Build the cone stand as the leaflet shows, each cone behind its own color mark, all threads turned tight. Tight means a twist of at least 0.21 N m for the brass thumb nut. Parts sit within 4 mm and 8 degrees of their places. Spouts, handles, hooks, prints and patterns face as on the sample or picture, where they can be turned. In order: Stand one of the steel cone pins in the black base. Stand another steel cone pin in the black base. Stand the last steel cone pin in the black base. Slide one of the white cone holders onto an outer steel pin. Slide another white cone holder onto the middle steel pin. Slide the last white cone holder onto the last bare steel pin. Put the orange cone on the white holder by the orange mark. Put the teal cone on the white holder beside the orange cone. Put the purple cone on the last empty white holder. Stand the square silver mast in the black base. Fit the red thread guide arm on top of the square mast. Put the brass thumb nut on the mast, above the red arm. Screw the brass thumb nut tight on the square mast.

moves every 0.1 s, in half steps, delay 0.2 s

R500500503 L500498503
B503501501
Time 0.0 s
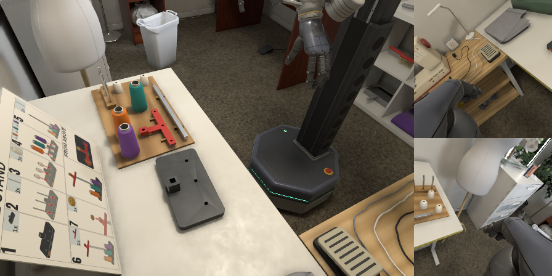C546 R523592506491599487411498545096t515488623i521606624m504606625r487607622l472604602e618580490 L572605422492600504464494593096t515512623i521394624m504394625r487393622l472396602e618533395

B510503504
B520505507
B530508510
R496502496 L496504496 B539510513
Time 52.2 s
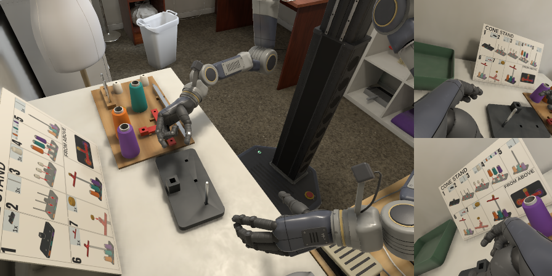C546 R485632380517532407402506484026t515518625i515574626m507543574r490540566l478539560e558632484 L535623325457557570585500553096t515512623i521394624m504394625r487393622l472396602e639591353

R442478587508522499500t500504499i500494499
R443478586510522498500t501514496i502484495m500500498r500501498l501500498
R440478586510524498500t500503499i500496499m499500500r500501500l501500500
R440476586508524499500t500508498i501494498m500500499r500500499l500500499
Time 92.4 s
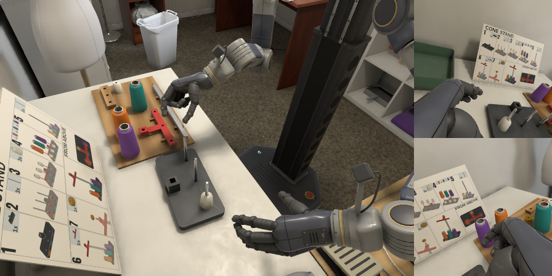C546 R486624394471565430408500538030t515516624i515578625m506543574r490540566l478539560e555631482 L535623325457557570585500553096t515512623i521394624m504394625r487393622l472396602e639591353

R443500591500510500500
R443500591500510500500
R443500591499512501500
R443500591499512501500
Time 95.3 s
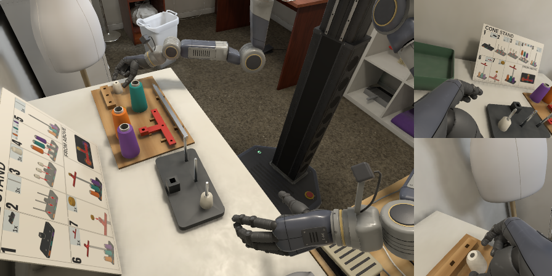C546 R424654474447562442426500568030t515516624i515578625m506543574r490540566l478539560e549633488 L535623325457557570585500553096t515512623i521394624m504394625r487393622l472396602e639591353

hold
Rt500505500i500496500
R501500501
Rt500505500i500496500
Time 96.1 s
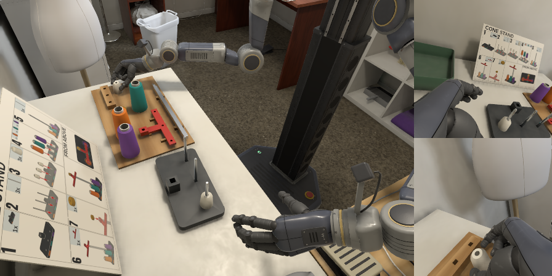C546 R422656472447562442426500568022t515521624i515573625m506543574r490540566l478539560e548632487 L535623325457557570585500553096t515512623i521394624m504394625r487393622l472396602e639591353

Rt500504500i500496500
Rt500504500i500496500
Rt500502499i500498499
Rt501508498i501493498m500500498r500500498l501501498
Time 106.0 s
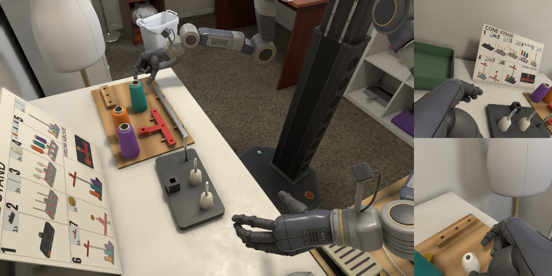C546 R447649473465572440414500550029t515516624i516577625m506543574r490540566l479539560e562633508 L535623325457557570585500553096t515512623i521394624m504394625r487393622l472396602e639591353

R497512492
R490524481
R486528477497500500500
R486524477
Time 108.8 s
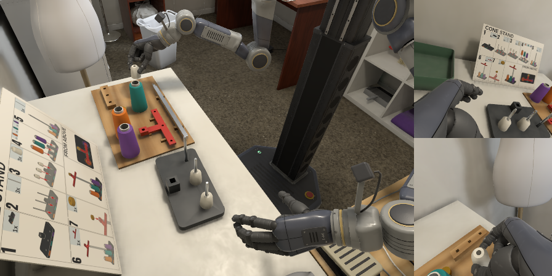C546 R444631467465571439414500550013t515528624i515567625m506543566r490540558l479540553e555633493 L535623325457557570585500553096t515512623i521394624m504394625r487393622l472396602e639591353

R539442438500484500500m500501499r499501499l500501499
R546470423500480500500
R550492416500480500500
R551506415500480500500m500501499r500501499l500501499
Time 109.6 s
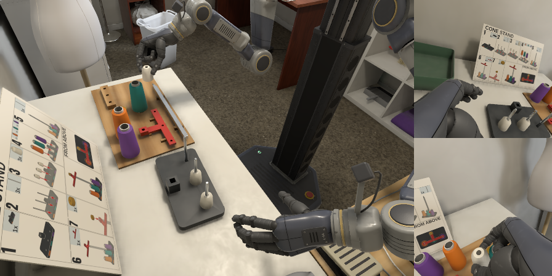C546 R462617437481572433404500527014t515528624i515567625m506545562r490542556l478542551e553632485 L535623325457557570585500553096t515512623i521394624m504394625r487393622l472396602e639591353

R551514415499480499500
R551512415500480500500
R551512415500478500500
R551514415500478500500
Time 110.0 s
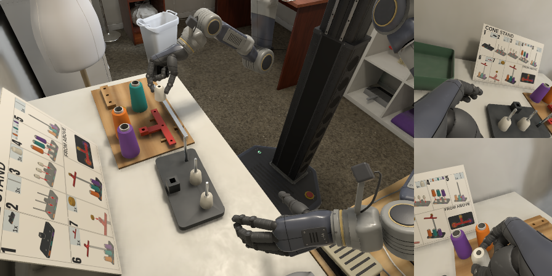C546 R474621417492572431401500512014t515528624i515567625m506545562r490542556l478542551e555632487 L535623325457557570585500553096t515512623i521394624m504394625r487393622l472396602e639591353

R551514415499480501500e508494475
R550512416499480501500
R544510429500482500500
R534508447499486499500
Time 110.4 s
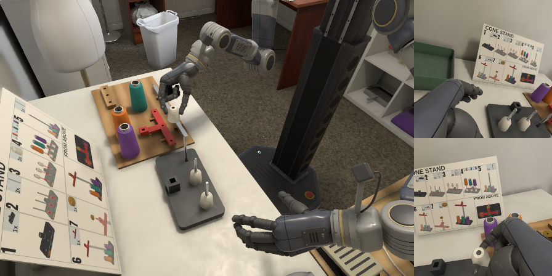C546 R486624397502572431400500496014t515528624i515567625m506545562r490542556l478542551e556632483 L535623325457557570585500553096t515512623i521394624m504394625r487393622l472396602e639591353

R518504473
R505500494500498500500
hold
hold
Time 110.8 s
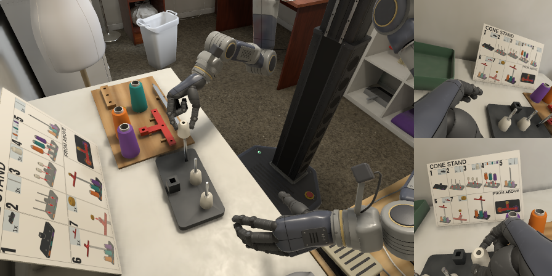C546 R492626387508572431401500488014t515528624i515567625m506545562r490542556l478542551e557631479 L535623325457557570585500553096t515512623i521394624m504394625r487393622l472396602e639591353

R502510504499500499500
R502520504
R501524501
R503526500
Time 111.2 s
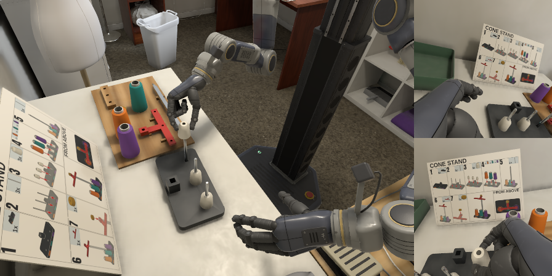C546 R492627387509572431401501488014t515528624i515567625m506545562r490542556l478542551e557631479 L535623325457557570585500553096t515512623i521394624m504394625r487393622l472396602e639591353

R505534497
R505544494
R504554496
R503560500
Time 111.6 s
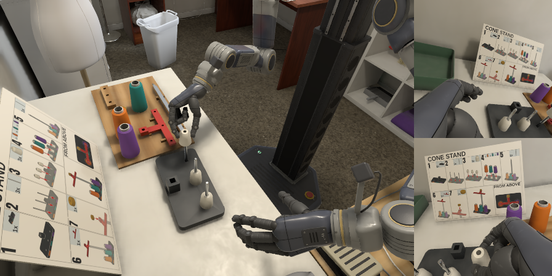C546 R493633387509572431401501488014t515528624i515567625m506545562r490542556l478542551e557632483 L535623325457557570585500553096t515512623i521394624m504394625r487393622l472396602e639591353

R500560503
R500556503
R500542503
R502526504
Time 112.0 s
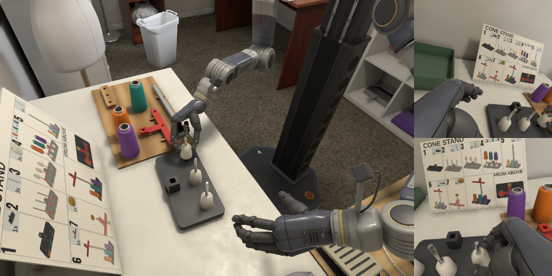C546 R493648386509572431401501488014t515528624i515567625m506545562r490542556l478542551e557633487 L535623325457557570585500553096t515512623i521394624m504394625r487393622l472396602e639591353

R500512503
hold
hold
Rt501511497i501490498r500501500
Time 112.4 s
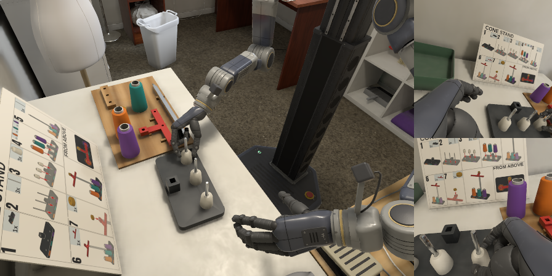C546 R493653386509572431401501488014t515528624i515567625m506545562r490542556l478542551e557633490 L535623325457557570585500553096t515512623i521394624m504394625r487393622l472396602e639591353

R500500503t500504499i500496499
Rt500499500i500501500r500499500
Rt500498500i500502500r500499500
Rt500497500i500503500
Rt500496500i500504500
Rt500492500i500507500m500499505r500500503l500498504
Ri500505500m500498507r500499503l500499503
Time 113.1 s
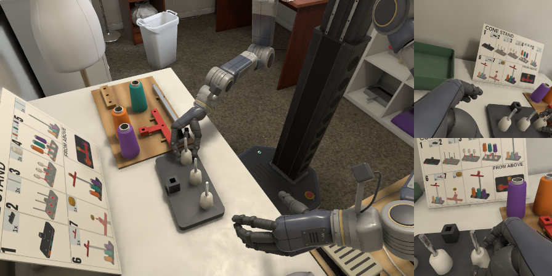C546 R493653386509572431401501488018t515524625i515570625m506545562r490542556l478542551e557633490 L535623325457557570585500553096t515512623i521394624m504394625r487393622l472396602e639591353

Rm500499508r500499507l501498506
Rm500500506l500500503
R498494506m500500504l500500503
R489478525497504500500m500500503r500500502l500500502
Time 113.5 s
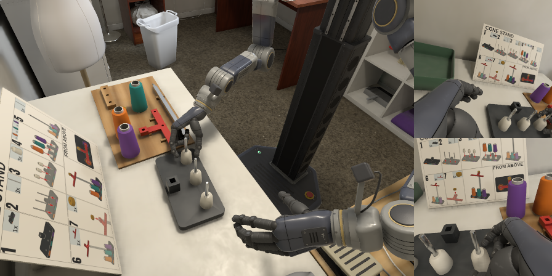C546 R493653386509572431401501488027t515517625i515576625m506543570r490541562l478540556e557633490 L535623325457557570585500553096t515512623i521394624m504394625r487393622l472396602e639591353

R477458547497510500500t499496500i500504500r500500502
R459450562497518500500t499491500i500510500
R442448566494526500500l501500501
R429454565493534502500
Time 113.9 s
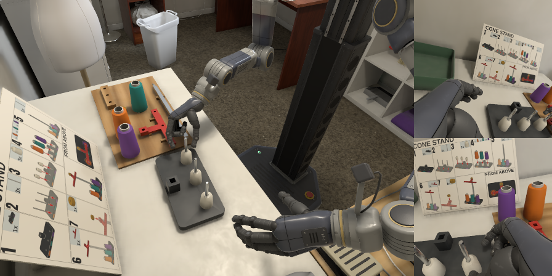C546 R491648391506571430400500491029t515516625i515577625m506543574r490541565l478540558e557633492 L535623325457557570585500553096t515512623i521394624m504394625r487393622l472396602e639591353

R424458561492536503500l501499501
R423460557492536503500t501499500
R421462556492538503500
R423464554492538503500e499492453
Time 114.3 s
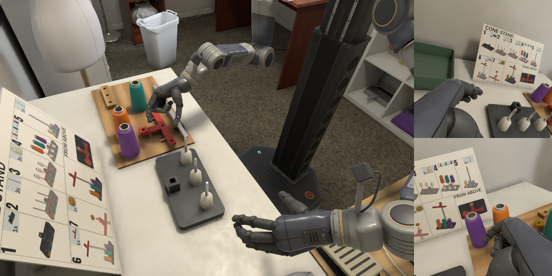C546 R475638404489568427401499514041t514508625i515586625m506543574r490541566l479540559e557633492 L535623325457557570585500553096t515512623i521394624m504394625r487393622l472396602e639591353

R425468554493536502500
R428486551493534502500
R433506545493532502500
R453526517496520502500
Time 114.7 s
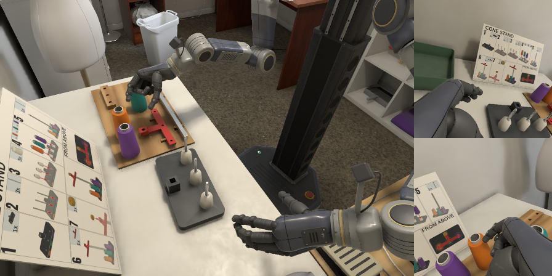C546 R455629417465562430410499544042t515508625i515586625m506543574r490541566l479539559e556632483 L535623325457557570585500553096t515512623i521394624m504394625r487393622l472396602e639591353

R472536489
R489524485
R500508494
hold
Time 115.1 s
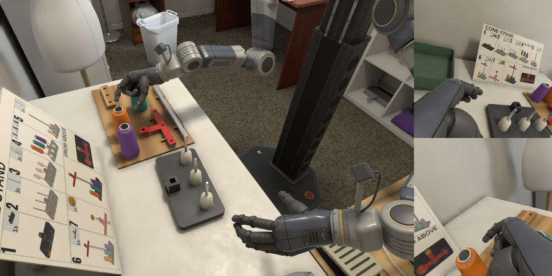C546 R446635419457561433416500554042t515508625i515586625m506543574r490541566l479539559e555630478 L535623325457557570585500553096t515512623i521394624m504394625r487393622l472396602e639591353

hold
R494510492497500500500
R485520481
R483522477
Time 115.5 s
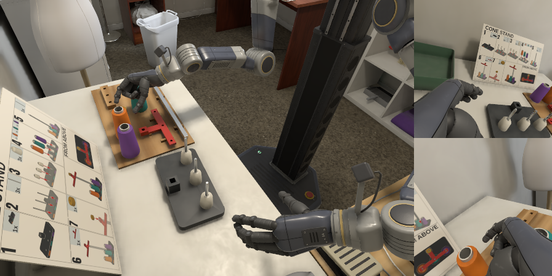C546 R446636418457560433416500554042t515508625i515586625m506543574r490541566l479539559e554630477 L535623325457557570585500553096t515512623i521394624m504394625r487393622l472396602e639591353

R484520478
R492512488
R499504499
hold
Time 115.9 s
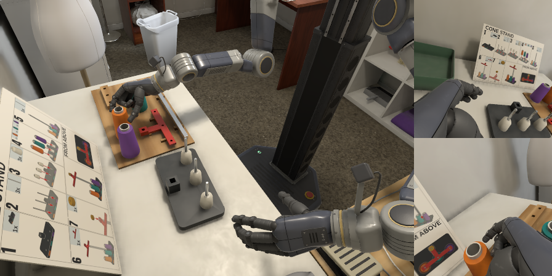C546 R442641413457560433416500554042t515508625i515586625m506543574r490541566l479539559e553629473 L535623325457557570585500553096t515512623i521394624m504394625r487393622l472396602e639591353

Rt499503500i500495500
Rt499504500i500494500
Rt500504500
Rt500503500i500495500
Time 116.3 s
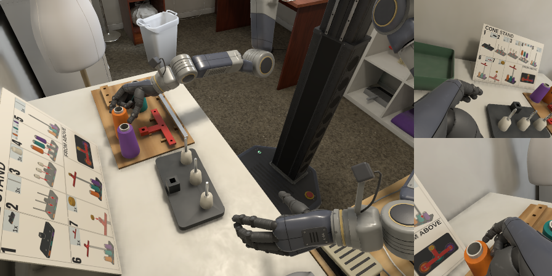C546 R442641413457560433416500554041t515508625i515585625m506543574r490541566l479539559e553628473 L535623325457557570585500553096t515512623i521394624m504394625r487393622l472396602e639591353

Rt500503500i500495500
Rt500503500i500495500
Rt500504500i500495500
Rt500504500i500495500
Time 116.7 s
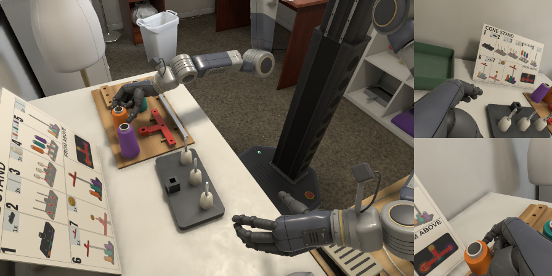C546 R442641413457560433416500554033t515513625i515577625m506543574r490541566l479539559e553628473 L535623325457557570585500553096t515512623i521394624m504394625r487393622l472396602e639591353

Rt500504500i501500500
Rt501504499i501496499
Rt501512498i501488498m500500497r500500498l500500498
Rt502518497i502480496r500500497l500500497
R500494503t501519496i502480495m500500497l501500497
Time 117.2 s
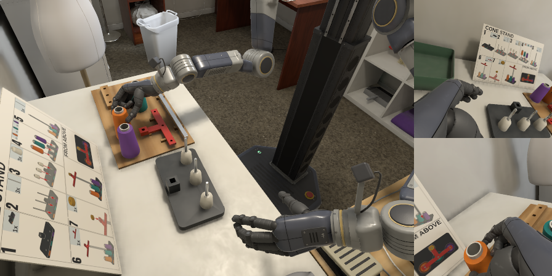C546 R442641413457560433416500554028t515516625i515575625m506543574r490541566l479539559e553628473 L535623325457557570585500553096t515512623i521394624m504394625r487393622l472396602e639591353

R500474503t501521496i502479495m500500497r500500497l501501497
R500448503t502521496m500500497r500500497
R500422503m500500497l500500498
R501402501m500500497r500500497l500500498
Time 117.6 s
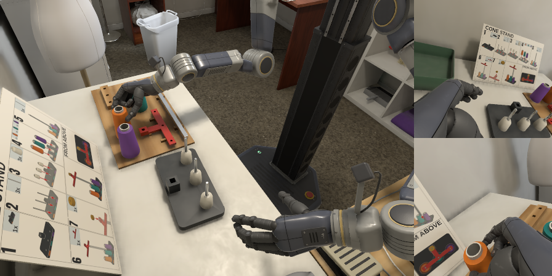C546 R442640413457560433416500554026t514517624i515572625m506543571r490540563l479539556e552628472 L535623325457557570585500553096t515512623i521394624m504394625r487393622l472396602e639591353

R503392500499498501500
R508394497499494501500m500500497r500501497l500501498
R520402483500488500500
R533414468500480500500e492472458
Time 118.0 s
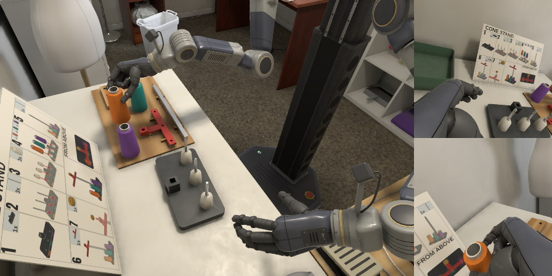C546 R442619412457559432416500554026t515517624i514572625m507543567r490540559l479540553e550625465 L535623325457557570585500553096t515512623i521394624m504394625r487393622l472396602e639591353

R547442456500472500500m500501498r499501499l500501499
R556470448500466500500
R560494444500462500500
R560508444500462500500r500501499
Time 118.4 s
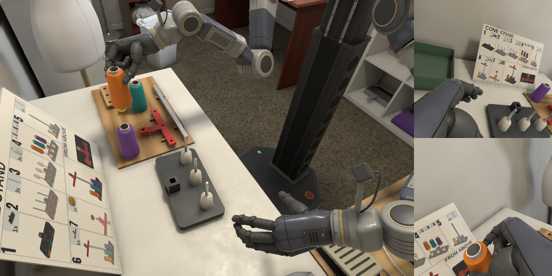C546 R449602405467560427409500541026t515517624i514572625m507544564r490541557l479541552e548620457 L535623325457557570585500553096t515512623i521394624m504394625r487393622l472396602e639591353

R559512442500464500500
R559510442500464500500
R560510441499464499500
R559512442499464499500
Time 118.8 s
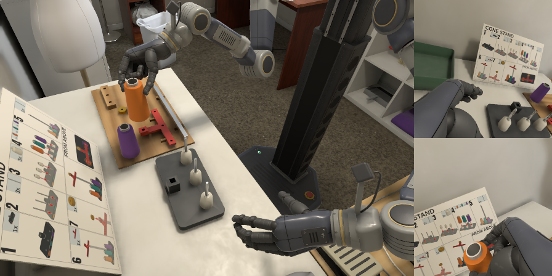C546 R463602392488560421401500515027t515517624i514572625m507545563r490542556l478541551e549621459 L535623325457557570585500553096t515512623i521394624m504394625r487393622l472396602e639591353

R559512442500462500500
R559512442500462500500
R559510442500464500500
R560510441499464501500
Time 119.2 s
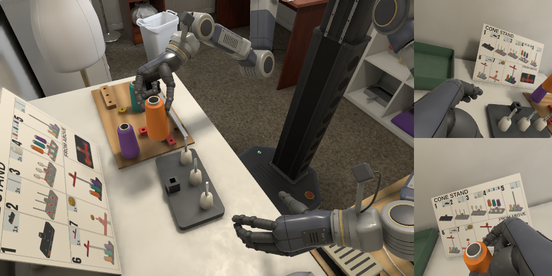C546 R477605378511560421401500487027t515517624i514572625m507545563r490543556l478541551e549622460 L535623325457557570585500553096t515512623i521394624m504394625r487393622l472396602e639591353

R560510441499464499500
R559510442500464500500
R557510441500464500500t501521496m500501500e494480473
R557508441500464500500
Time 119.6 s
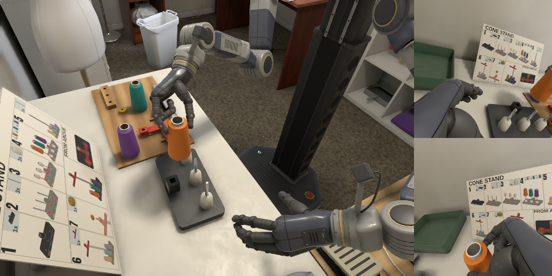C546 R490608367529560426407500463027t515517624i514572625m507545563r490543556l478541551e548620458 L535623325457557570585500553096t515512623i521394624m504394625r487393622l472396602e639591353

R552508450499470499500
R539506462500476500500
R522502482500486500500
hold
